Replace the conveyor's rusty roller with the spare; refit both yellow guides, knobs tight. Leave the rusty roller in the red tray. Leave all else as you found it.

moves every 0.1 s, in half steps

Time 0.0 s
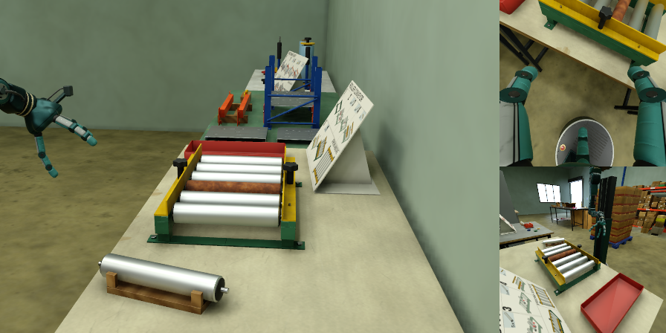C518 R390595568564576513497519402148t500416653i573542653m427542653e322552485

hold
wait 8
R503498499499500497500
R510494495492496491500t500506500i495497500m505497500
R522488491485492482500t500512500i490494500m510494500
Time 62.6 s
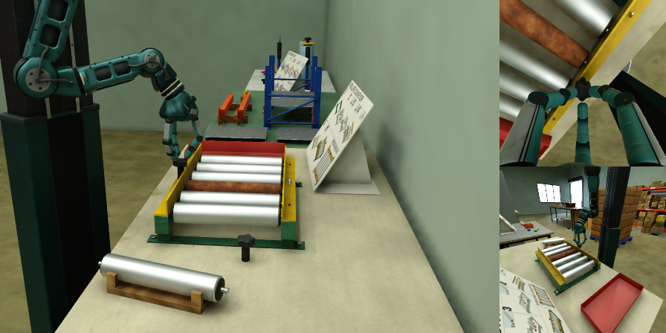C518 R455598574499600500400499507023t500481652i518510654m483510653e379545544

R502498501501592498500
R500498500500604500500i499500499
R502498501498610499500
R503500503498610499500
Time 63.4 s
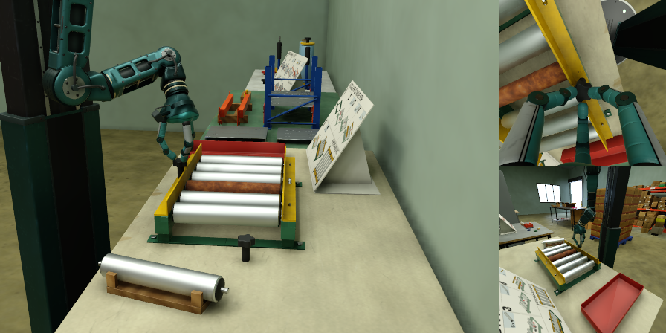C518 R455600574500600500440500580022t500481652i516509651m483510653e395550548

R501510498500396500500
R503510497502388501500
R503510499500394500500i502501502
R503510499500406500500
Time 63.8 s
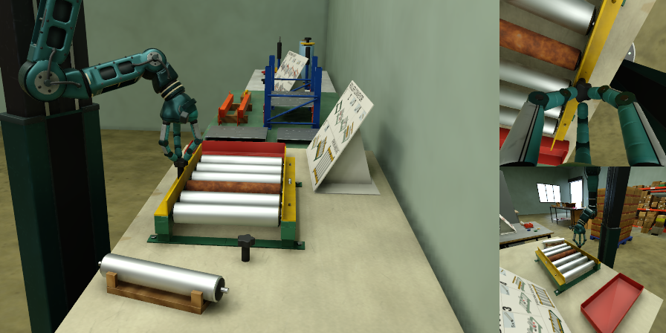C518 R455600574499600499401499516021t500481652i516509651m483510653e384547542

R503508499503420499500i502501503
R504498499503450497500t500499501i503501503
R504490501501486496500
R502490501500528500500i503502502
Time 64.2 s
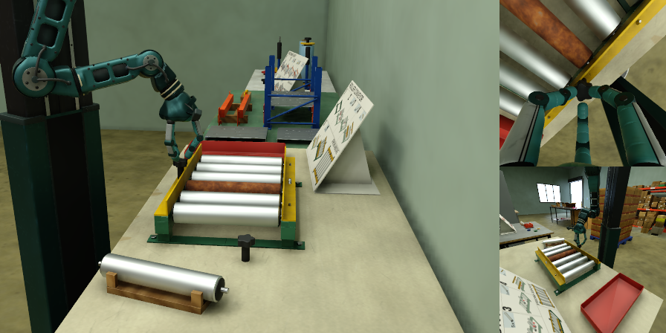C518 R455599574500600499400500491023t500480653i518510654m483510653e378545545

R500494500500564500500i500500499
R502498501501586498500
R502500501501600498500i499499499
R502500501500608500500
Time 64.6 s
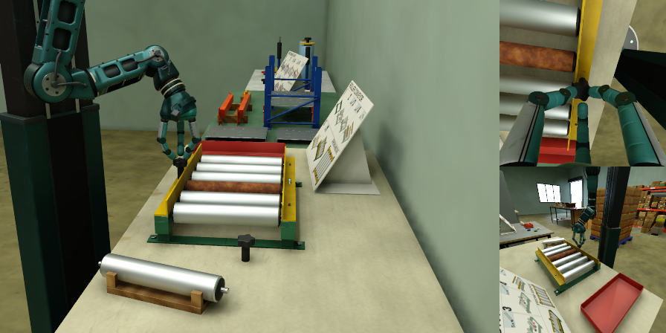C518 R455598573500600500415500553023t500480653i517510653m483510653e387548542

R501500503500612500500
R501504503498592499500
R502514501497548501500
R500518500499494502500
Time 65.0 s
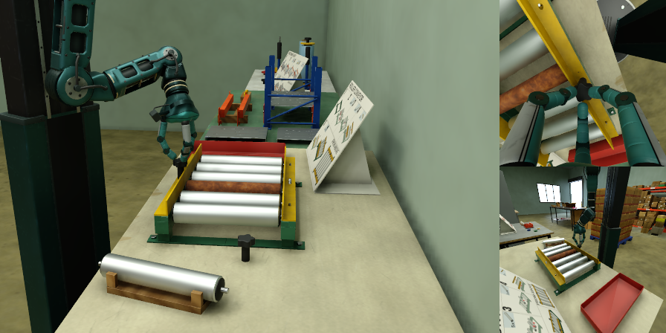C518 R456600574500600500452500588022t500480653i516510652m483510653e396551548

R498512499501438503500
R499510497499402502500
R501510498500388500500
R501510498500392500500t500501500
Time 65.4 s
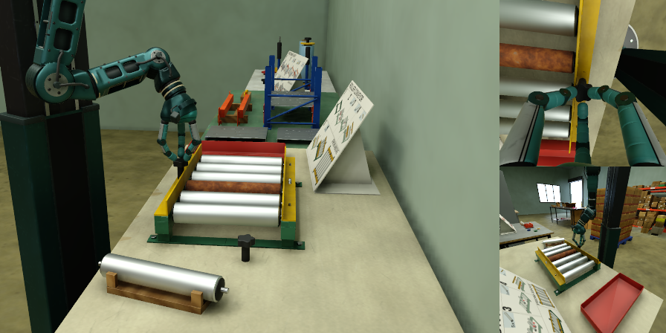C518 R455600574499600499407500538021t500481653i516509651m483510653e388548543

R500510500502404501500i502501502
R500510500502414501500
R500502500503440499500
R502492501501472498500i503502503
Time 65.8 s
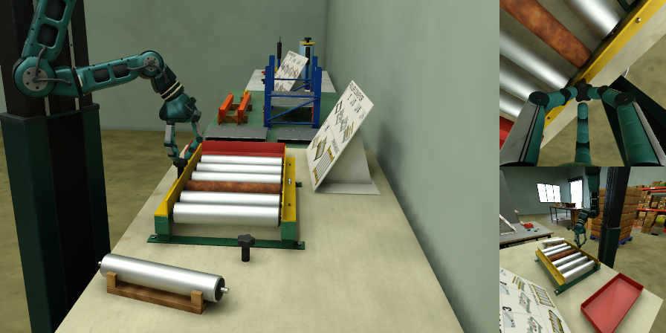C518 R455599574499600499401499488021t500481653i516509652m483510653e378545545

R502490501501516498500
R502492501502556501500i501501501
R500496500500582500500i499499499
R502498501501598498500t500499500
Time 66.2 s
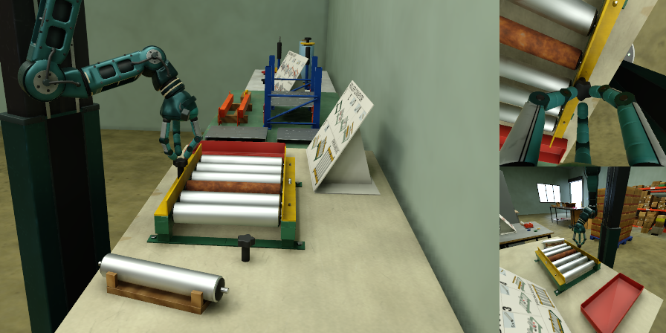C518 R455598574499600500405499530023t500481653i517510653m483510653e383546542

R502500501501606498500
R502500501500610500500
R501502503497602501500
R501512503497562501500
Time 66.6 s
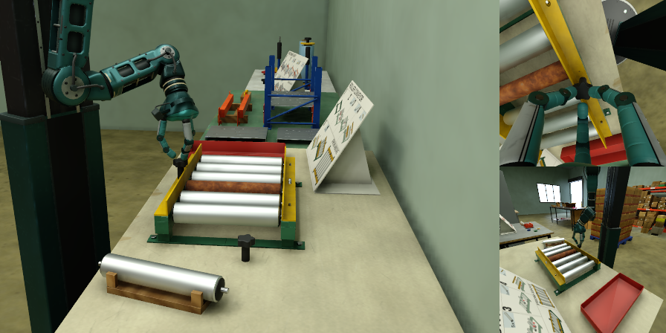C518 R456598574501600500450500587023t500480653i517510653m483510653e395550547

R500520500499512502500
R498514499499452502500
R499512497499410502500
R501510498499390502500t500501500
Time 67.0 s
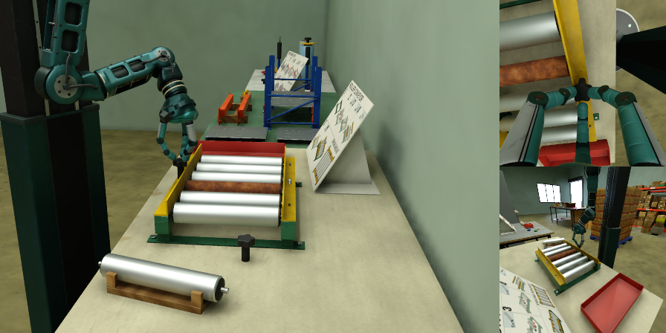C518 R455600574499600499421500561022t500480653i516509651m483510653e392549545

R501510498502390501500
R501510498502400501500t500501500i502501502
R500512500503410499500
R500510500501430498500
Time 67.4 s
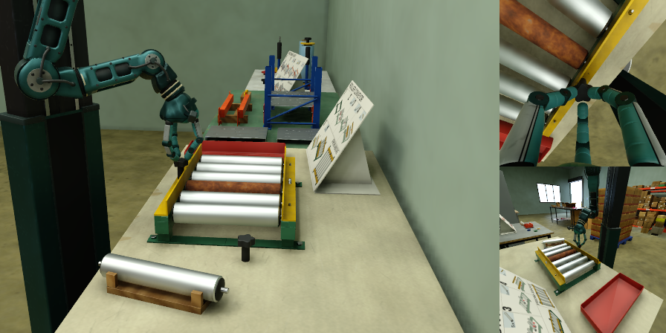C518 R455600574499600499400499496021t500481652i516509651m483510653e380546544

R502510501501462498500i502501503
Ri503502503
hold
hold
R502500501i504502503
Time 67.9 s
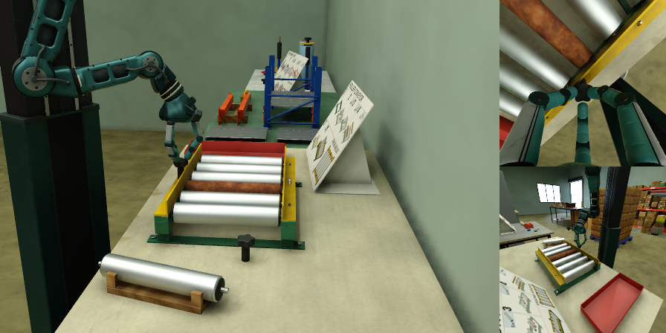C518 R455600574500600499401500486021t500481652i515509652m483510653e378545545

R502490501502504501500
R503492499502534501500
R502494501501566498500i501500500
R500498500501586498500i499499499
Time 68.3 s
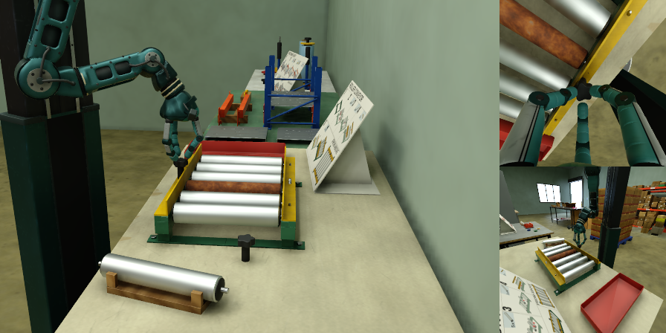C518 R455598574499600500401499511024t500481653i519511654m483510653e381546543

R500500500500600500500i498499498
R502500501500608500500
R503498503498612499500
R503504503498590499500
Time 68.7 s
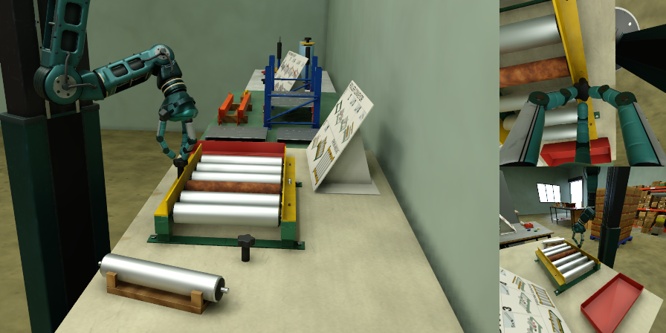C518 R455598573500600500436500576022t500481653i517510652m483510653e393550546

R501516503499548502500
R498518499499494502500
R498512499499438502500
R498510499499402502500
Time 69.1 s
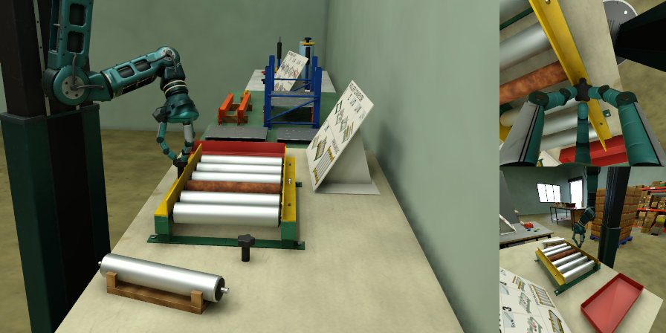C518 R456600574500600500444500583022t500480653i516509651m483510653e394550546

R499510497501388503500i501501502
R501510498502390501500
R498510499502404501500
R498510499500414500500t500499500i502501503
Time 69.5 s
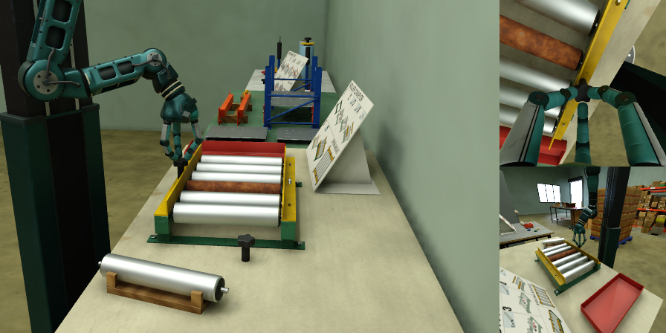C518 R455600574499600499401499513021t500481652i515509651m483510653e382546543

R500502500501440498500
R502492501i503502503
R502490501503516499500
R502494501502556501500
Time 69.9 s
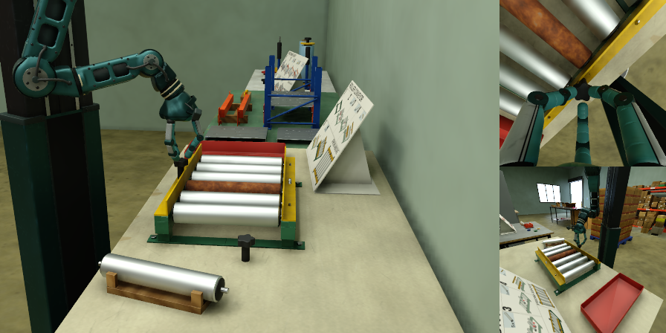C518 R455598574500600499400500493023t500480652i517510654m483510653e378545544

R500496500500580500500i500500499
R502498501501596498500
R502500501501606498500
R501500503498612499500
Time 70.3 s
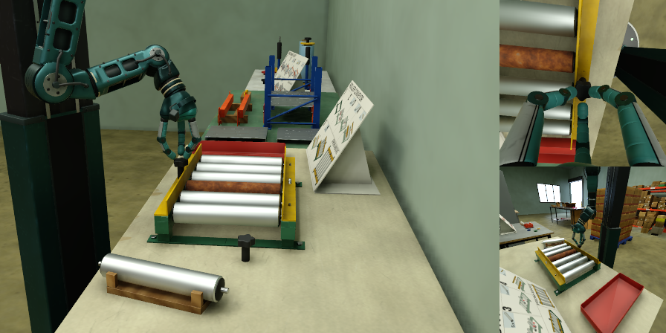C518 R455598573500600501417500557023t500480652i517510653m483510653e389548543

R501502503497602501500
R501512503499562502500
R500520500499512502500
R498514499499452502500
